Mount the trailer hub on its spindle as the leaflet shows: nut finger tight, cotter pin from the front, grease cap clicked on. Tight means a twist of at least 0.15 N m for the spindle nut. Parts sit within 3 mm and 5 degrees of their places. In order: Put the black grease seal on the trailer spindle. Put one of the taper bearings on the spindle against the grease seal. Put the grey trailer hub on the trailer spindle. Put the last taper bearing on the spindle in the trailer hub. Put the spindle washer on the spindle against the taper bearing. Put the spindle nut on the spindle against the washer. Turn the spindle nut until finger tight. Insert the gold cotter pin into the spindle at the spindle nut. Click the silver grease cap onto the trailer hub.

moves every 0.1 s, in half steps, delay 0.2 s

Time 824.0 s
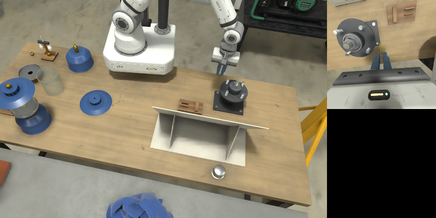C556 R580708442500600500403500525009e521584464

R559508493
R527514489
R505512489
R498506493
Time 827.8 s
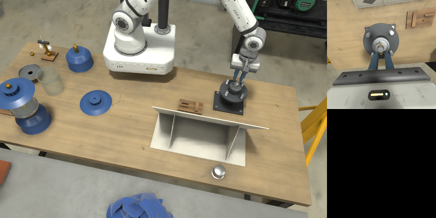C556 R594707432500600500403500523018e527589459

R484430488493570502540
R478426474493578504540
R474428464493582507535
R472434460495584509500
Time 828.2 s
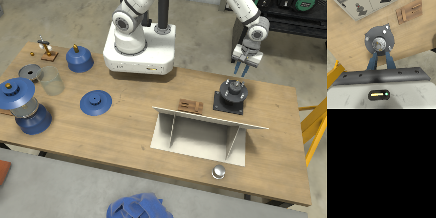C556 R592696431498600496415501553028e522585461

R472442454496584510500
R470448450496582510500
R470456444499582510500
R469462443499582510500
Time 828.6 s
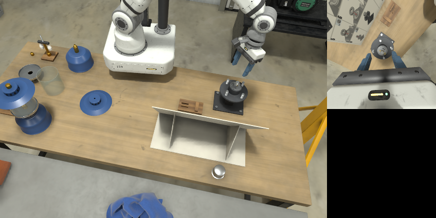C556 R585680421489599496468500595063e516582459

R470470438502584510500
R472476434502584510500
R471482429504582510500
R471486426504582510500
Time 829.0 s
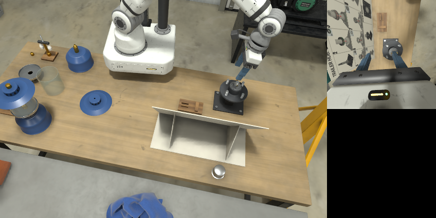C556 R579673409482598506528500596063e516585451

R473488424506582508500
R473490424507582507500
R475490424509582505500
R480492426509582503500
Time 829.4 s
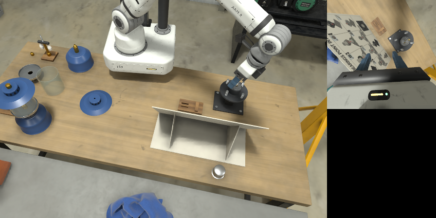C556 R573670393483596520577500563063e516591438

R486494428509582503500
R487494430510582501500
R490496421508582500500
R492498410508582497500
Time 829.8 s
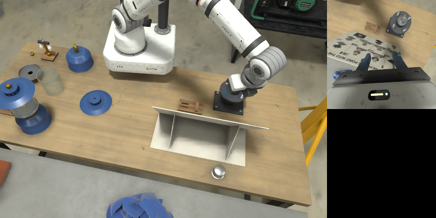C556 R570668377497594533600500508063e512597426

R499502405508582497500
R503506404508582494500
R508514411507582493500
R509524418507582493500
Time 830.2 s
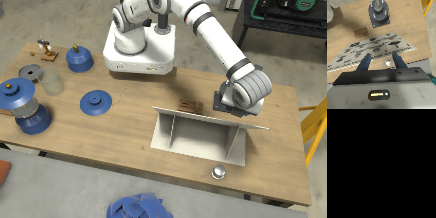C556 R569668358520592535587500450063e508605415

R510540429504576493500
R510558440501564493500
R506576456500538494500
R504594470
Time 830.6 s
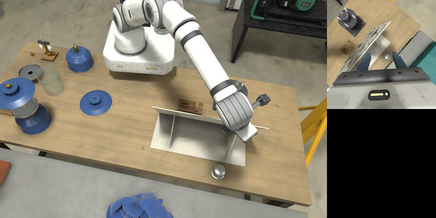C556 R571674342540589522546501411063e504608410

R502606483500502500500
R501606493
R499604499
R499604501
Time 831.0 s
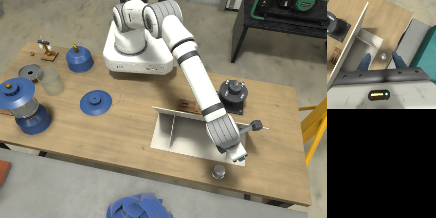C556 R571694336544588518536501407063e506617404

R499606501
R500604500
R500590500
R500572500
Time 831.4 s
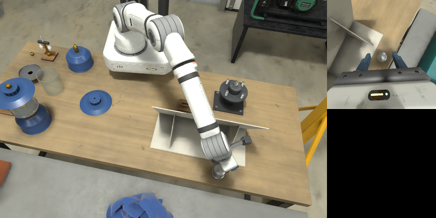C556 R571716336544588517536501407063e508627400

R499548501
R499530501
hold
hold
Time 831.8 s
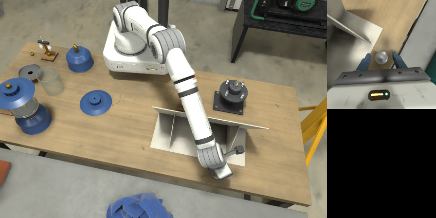C556 R571730336544588517536500407063e509634398

hold
R500500500
hold
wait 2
R496510502
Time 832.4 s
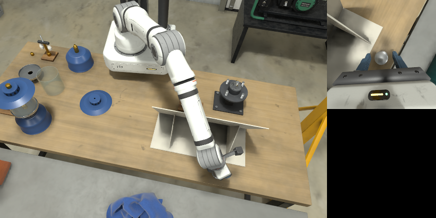C556 R571731336544588517536500407063e509634398

R492524503
R493540502
R496546502
R499540501
R500526500
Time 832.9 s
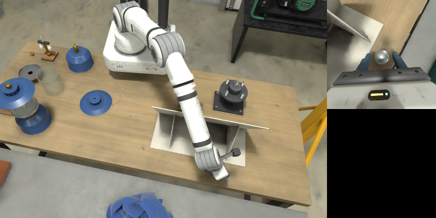C556 R570736336544588517536500407063e509636397

R500512500
hold
hold
hold
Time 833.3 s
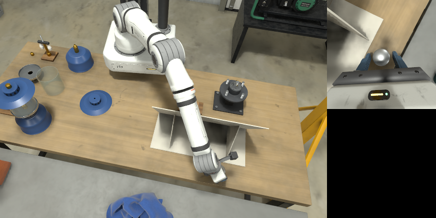C556 R570742336544588517536500407063e510640396

R500500500500500500460
R500500500500500500460
R500500500500500500460
R500498500500500500460
R500498500500500500460
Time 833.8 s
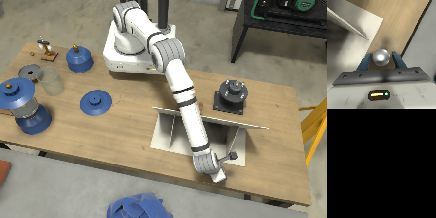C556 R570742336544588517536500407054e510640396

R499498501500500500490
R499492501500500500490
R500478500500500500490
R500454500
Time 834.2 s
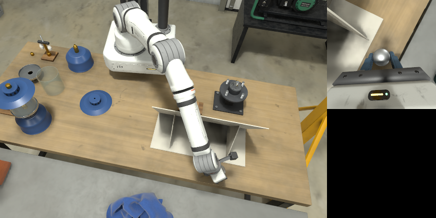C556 R570742336544588517536500407047e510640396

R500424500
R500404500499498501500
R501394501
R501394501500498500500
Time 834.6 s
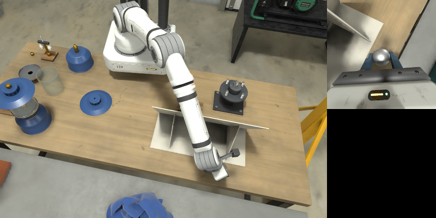C556 R570731336544588517536500407047e508631398

R500392500
R500392500501498499500
R500392500
R500394503500498500500
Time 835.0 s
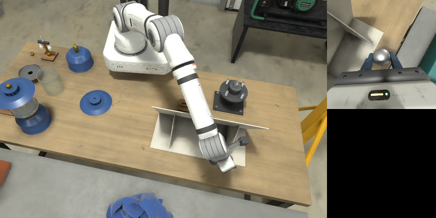C556 R570708336544588517537500407047e506619403

R503394506500498500500
R506398520500498500500
R511404535500496500500
R516418556
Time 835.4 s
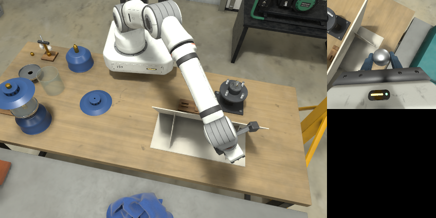C556 R570686337544588518538500408047e504611408

R520438577
R525462593500498500500
R525484601
R527500603501498501500
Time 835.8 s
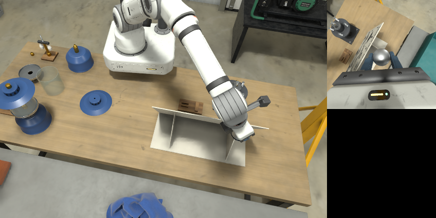C556 R574670350543588518539499408047e504597420

R527508603
R527512603500496500500
R527512603
R527512603
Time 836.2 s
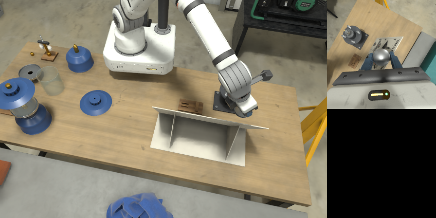C556 R579670369543588519540500409047e504589430

R527512603
R527514603503498500500
R527514603
R527520600500498500500
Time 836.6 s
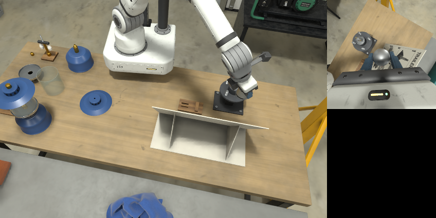C556 R585674394543588519542499409047e504581445

R527526600500498500500
R524540594500498500500
R520556583500498500500
R517568563
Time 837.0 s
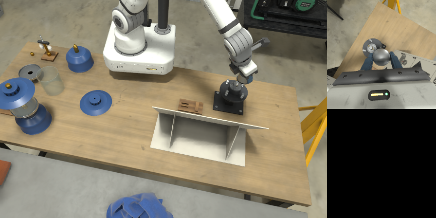C556 R590679415542588520543500410047e505578453

R511574541
R505564521
R500544508
R499522501
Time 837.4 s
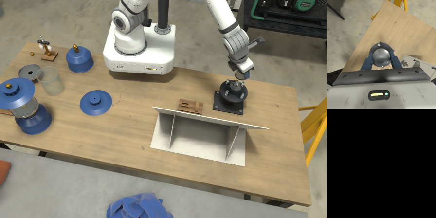C556 R594694427542589520544500410047e511581453

R499508499
hold
hold
hold
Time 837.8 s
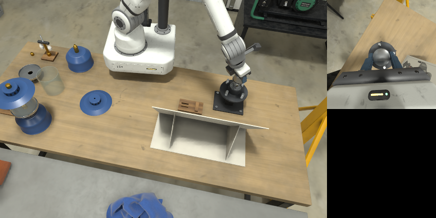C556 R594698427542588520544500410047e513582452

hold
R502510504
R503520506
R503530503
R500532500
R500532500
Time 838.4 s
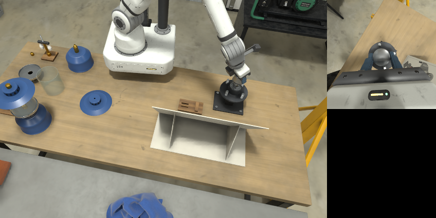C556 R594701428542588520544500410047e515584451

R500530500
R500524500
R500516500
R500510500
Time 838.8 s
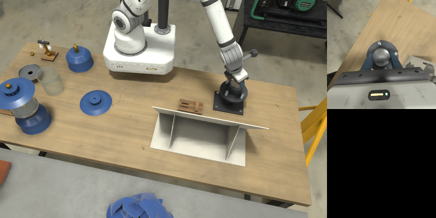C556 R594707428542588520544500410047e518587449

R500508500
R500508500
R500512500
R500516500
